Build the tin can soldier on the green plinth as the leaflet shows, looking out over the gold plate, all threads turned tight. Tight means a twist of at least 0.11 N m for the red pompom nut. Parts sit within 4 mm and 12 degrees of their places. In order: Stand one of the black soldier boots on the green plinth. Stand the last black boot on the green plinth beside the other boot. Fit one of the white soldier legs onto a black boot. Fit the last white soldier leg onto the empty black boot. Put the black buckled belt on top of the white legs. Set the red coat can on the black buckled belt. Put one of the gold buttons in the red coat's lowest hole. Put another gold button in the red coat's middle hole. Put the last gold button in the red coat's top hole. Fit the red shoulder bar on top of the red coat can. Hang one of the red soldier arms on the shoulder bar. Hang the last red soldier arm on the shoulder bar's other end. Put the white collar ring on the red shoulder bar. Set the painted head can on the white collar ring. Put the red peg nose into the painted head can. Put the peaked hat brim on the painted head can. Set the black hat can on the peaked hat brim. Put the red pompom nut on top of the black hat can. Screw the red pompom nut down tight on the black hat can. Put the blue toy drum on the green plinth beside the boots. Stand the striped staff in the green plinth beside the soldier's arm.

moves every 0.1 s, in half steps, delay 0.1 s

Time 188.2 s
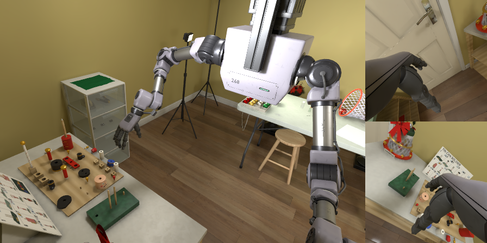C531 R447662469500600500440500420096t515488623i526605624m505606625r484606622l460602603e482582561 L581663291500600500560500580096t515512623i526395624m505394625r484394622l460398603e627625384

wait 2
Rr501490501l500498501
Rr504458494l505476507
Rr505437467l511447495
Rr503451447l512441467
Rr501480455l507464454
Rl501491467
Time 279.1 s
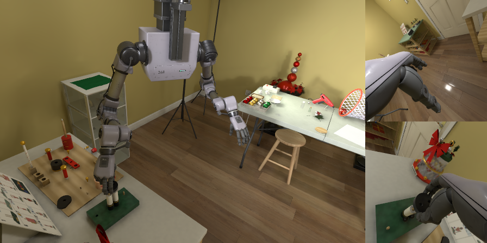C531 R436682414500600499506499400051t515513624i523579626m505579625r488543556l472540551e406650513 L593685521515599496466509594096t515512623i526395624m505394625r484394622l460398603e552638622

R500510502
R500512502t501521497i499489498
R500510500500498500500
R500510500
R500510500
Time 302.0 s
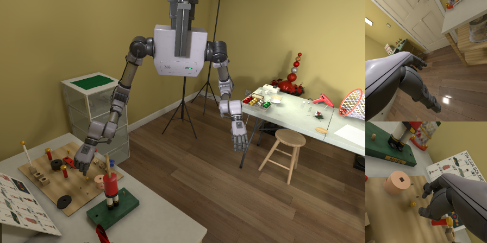C531 R390705454475597492496490401014t515526624i522566626m505544574r489540566l473538559e413651562 L589685506512599491500509600096t515512623i526395624m505394625r484394622l460398603e586638615

R502542496
R502536496
R502526498
R500514500
hold
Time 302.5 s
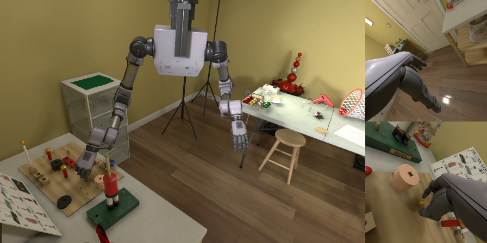C531 R391713454475597492496490401014t515526624i522566626m505544574r489540566l473538559e416653560 L589685506512599491500509600096t515512623i526395624m505394625r484394622l460398603e586638615

hold
Rt500501500i500498500
R500500500t500504500i499495500
Rt500504500i499494500
Rt500504500i499494500
Rt500504500i499494500
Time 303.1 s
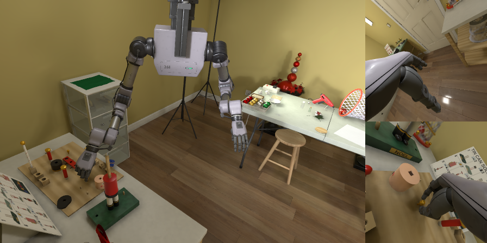C531 R391713454475597492496490401008t515530624i522561626m505544574r489540566l473538559e416653560 L589685506512599491500509600096t515512623i526395624m505394625r484394622l460398603e586638615

Ri499494499
Rt500504500i499494499
Rt501502499i500496498
Rt501507498i499493497m500500498r500500498l500500499
Rt501509497i499492497m500500497r500500497l500500497
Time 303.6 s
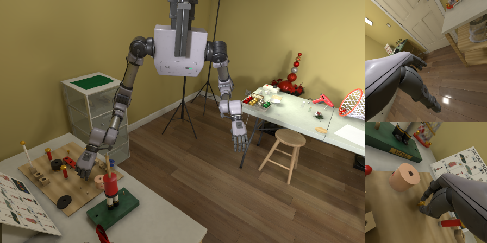C531 R391713454475597492496490401003t515532624i521556625m505544573r489540565l473538559e416653560 L589685506512599491500509600096t515512623i526395624m505394625r484394622l460398603e586638615

Rm500500497r500500497
Rt502508498m500500497r500500497l500500498
Rm500500497r500500497l500500498
Rm500500497r500500497l500500498
hold
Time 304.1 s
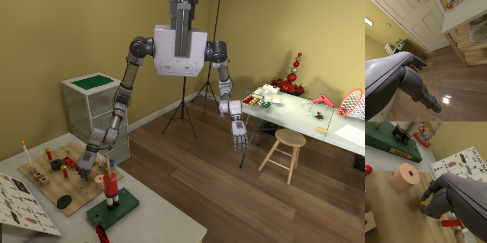C531 R391713454475597492496490401002t514533624i521556625m505544568r489540560l473538555e416653560 L589685506512599491500509600096t515512623i526395624m505394625r484394622l460398603e586638615

R500496500m500500497r500501497l500501498
R500478500
R502460498500502496500m500500497r500501498l500501498
R508448488495512476500
R519444477488520456500m500501498r500501499l500501498
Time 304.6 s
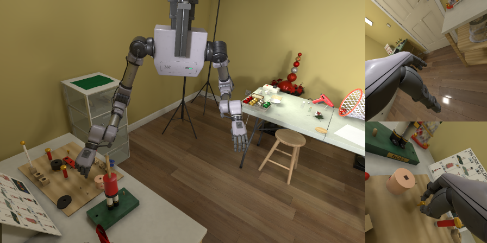C531 R391707453478597492494490401002t514533624i521556625m505544565r488541557l473539552e415652561 L589685506512599491500509600096t515512623i526395624m505394625r484394622l460398603e586638615

R523446471484524443500
R525456471484526439500
R527464473484528439500
R529466473482528439500
R529470473482526441500
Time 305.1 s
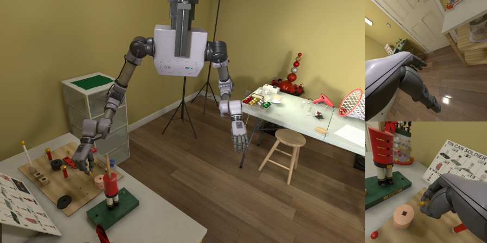C531 R401694444532591473460487409003t514533624i521556626m505545563r488542556l472540551e405648561 L589685506512599491500509600096t515512623i526395624m505394625r484394622l460398603e586638615

R529476471484526441500
R533478469484528439500
R535480467484528441500
R539484465482526441500
R543488465482526443500
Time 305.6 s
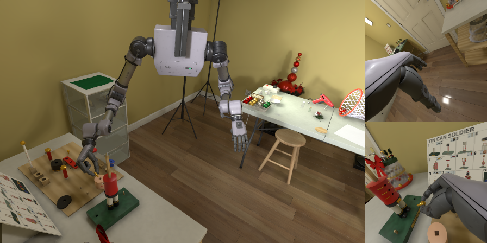C531 R412686435565556449436504424003t514533624i521556626m505545563r488542556l472540551e409650559 L589685506512599491500509600096t515512623i526395624m505394625r484394622l460398603e586638615

R545492464486524447500
R545496464488520454500
R537498467491514470500
R529500477496508486500
R516500487
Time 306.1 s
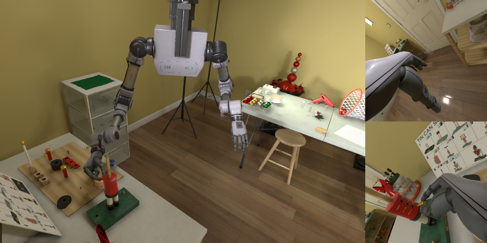C531 R422684425570527434429521433003t514533624i521556626m505545563r488542556l472540551e421653553 L589685506512599491500509600096t515512623i526395624m505394625r484394622l460398603e586638615

hold
Rt503508498r500501499l500501500
hold
hold
R504498496
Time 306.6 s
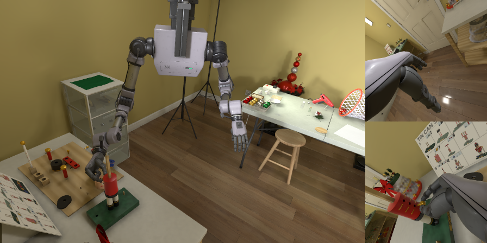C531 R423684425570527433428521434003t515533624i521556626m505545563r488543555l472541551e422654553 L589685506512599491500509600096t515512623i526395624m505394625r484394622l460398603e586638615

R506496494502500502500
R508496494
R508498494
R506500494
R504500494
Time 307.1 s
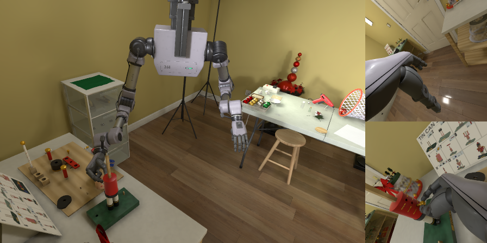C531 R425683423569528434428521434003t515533624i521556626m505545563r488543555l472541551e424654551 L589685506512599491500509600096t515512623i526395624m505394625r484394622l460398603e586638615

R504500496
hold
hold
R500500500
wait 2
R504500496
R506500494t502506499i499493498r500499501
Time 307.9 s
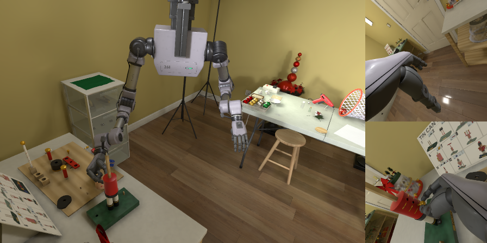C531 R426684422569528434428521434003t515533624i521556626m505545563r488543555l472541551e425654550 L589685506512599491500509600096t515512623i526395624m505394625r484394622l460398603e586638615

R508500492i499494498m500500501l500499501
R508500494r500499502
R506500494m500499501l500499501
R504502496t502506498m500499501l500500501
R502500498i499495498r500500501l500500501
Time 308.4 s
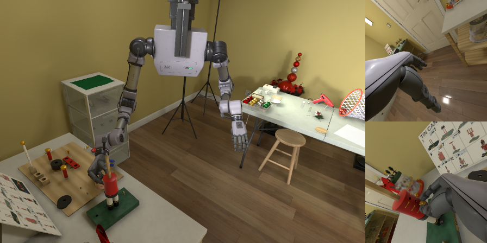C531 R428684421569528434428521434003t515532624i521556626m505545564r488542557l472540552e426654549 L589685506512599491500509600096t515512623i526395624m505394625r484394622l460398603e586638615

Rt502505498m500500501
Rt502505499
Rm500500501
hold
hold
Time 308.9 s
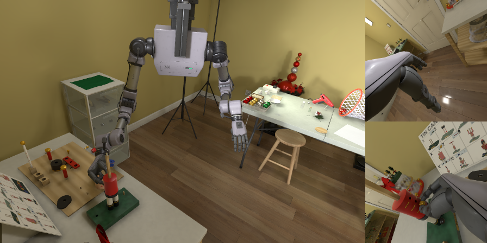C531 R428684421569528434428521434003t516532624i521556626m505544566r488542558l472540553e427654549 L589685506512599491500509600096t515512623i526395624m505394625r484394622l460398603e586638615

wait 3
Rt501503499i500497499
Rt500499500i500499500
Ri500501500
hold
Rt500499500i500501500
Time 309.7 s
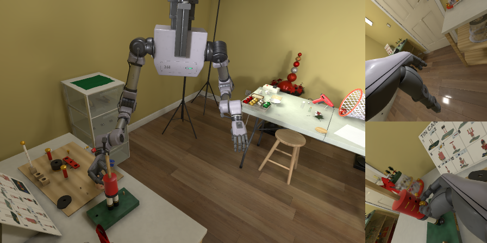C531 R428683421569528434428521434005t515531624i521557626m505544566r488542558l472540553e427654549 L589685506512599491500509600096t515512623i526395624m505394625r484394622l460398603e586638615

Ri500501500
Rt500495500i500505500
Rt500494500i501508500m500499504r500499504l500499503
Rt500497500m500500506r500499505l500499504
Rm500500506r500499505l500499504
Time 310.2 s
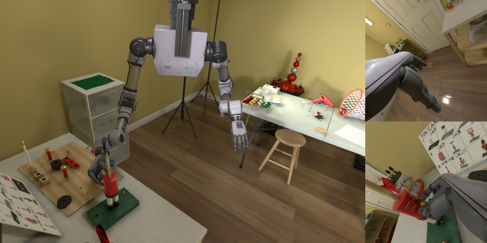C531 R428683421569528434428521434013t515526624i522564626m505543568r488541560l473539554e427654549 L589685506512599491500509600096t515512623i526395624m505394625r484394622l460398603e586638615

Rt500501500m500500504r500499504l500499504
Rt500501500
R494500508m500500501
R481500521m500500501r500500501
R461502543504500502500i500501500
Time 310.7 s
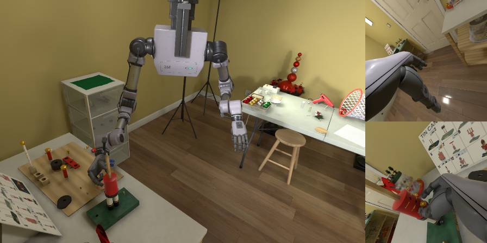C531 R427683422569528434428521434013t515526624i522566626m505543573r489540565l473538559e425654551 L589685505512599491500509600096t515512623i526395624m505394625r484394622l460398603e586638615

R440502564510502508500
R425500577515502517500
R419500583523502525500
R417500585529502529500
R419502585533504531500
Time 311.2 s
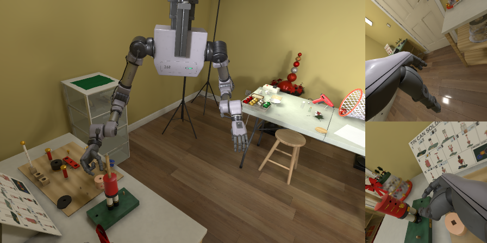C531 R408684441563547438424520438013t515526624i522567626m505543574r489540566l473538559e405648569 L589685506512599491500509600096t515512623i526395624m505394625r484394622l460398603e586638615

R419504583533504533500
R421506583535502533500
R417508585537502535500
R419510583537504535500
R419512583537504537500
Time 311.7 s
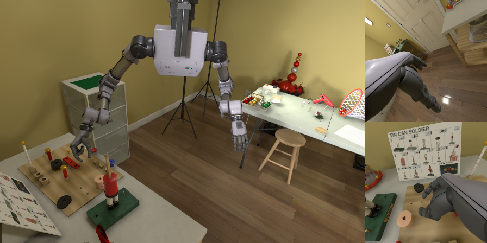C531 R385687465540581458417513446013t515526624i522567626m505543574r489540566l473538559e383630581 L589685506512599491500509600096t515512623i526395624m505394625r484394622l460398603e586638615

R419514583537504537500
R419516583539504537500
R419518581539504537500
R421522579539504537500
R421526579539504537500
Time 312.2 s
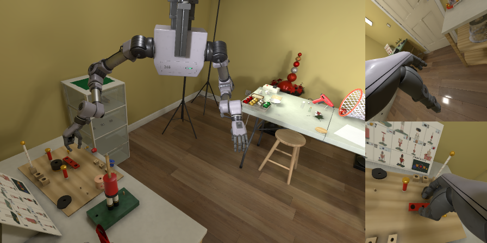C531 R362692489507599489412501452013t515526624i522567626m505543574r489540566l473538559e373616584 L589685506512599491500509600096t515512623i526395624m505394625r484394622l460398603e586638615

R427530574537504533500
R438532566531504529500
R456532545521502523500
R477532523514502512500
R492524506
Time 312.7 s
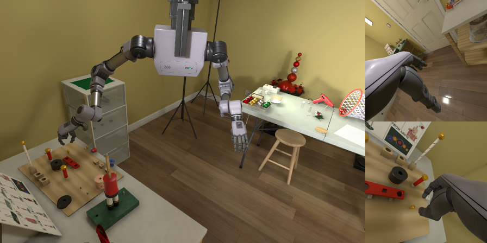C531 R346699506482597515412491454013t515526624i522567626m505543574r489540566l473538559e378622586 L589685506512599491500509600096t515512623i526395624m505394625r484394622l460398603e586638615

R498512500
hold
hold
R500500500
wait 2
R500514500
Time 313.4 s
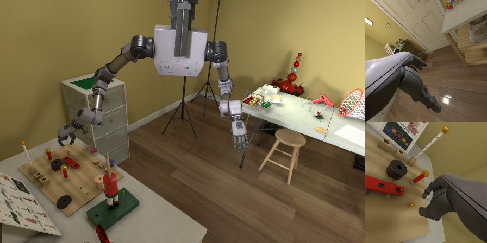C531 R345702507481597517412491454013t515526624i522567626m505543574r489540566l473538559e381626586 L589685506512599491500509600096t515512623i526395624m505394625r484394622l460398603e586638615

R498530498
R498540496
R496542496
R498536498
R500526498
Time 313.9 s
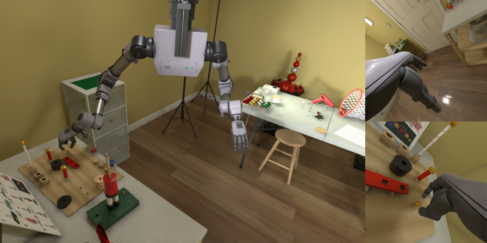C531 R344711506481597518412491454013t515526624i522567626m505543574r489540566l473538559e389635584 L589685506512599491500509600096t515512623i526395624m505394625r484394622l460398603e586638615

R498512498
R498504500
hold
Rt500501500i500497500
Rt500505500i500494500
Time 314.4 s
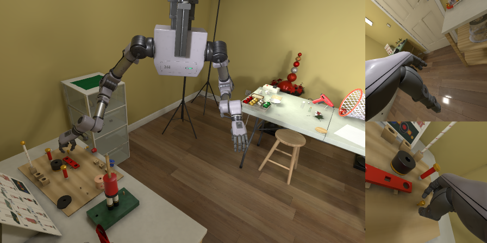C531 R344713506481597517412491454013t515526624i522567626m505543574r489540566l473538559e390636583 L589685506512599491500509600096t515512623i526395624m505394625r484394622l460398603e586638615

Ri500494500
Rt500504500i500494500
Rt500504500i500494500
Rt500504500i500494499
Rt500502500i500495499
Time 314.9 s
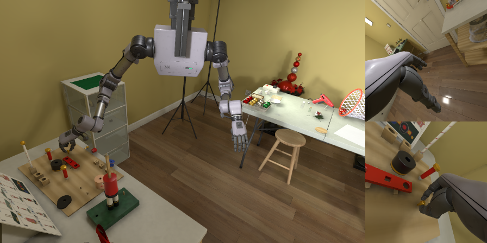C531 R344713506481597517412491454003t515532625i521557626m505543574r489540566l473538559e390636583 L589685506512599491500509600096t515512623i526395624m505394625r484394622l460398603e586638615

Rt500504499i499495498
Rt501508497i499491496m500500497r500500497l500500498
Rt501509497
Rt502510497i499491497m500500497r500500497l500500497
Rm500500497r500500497
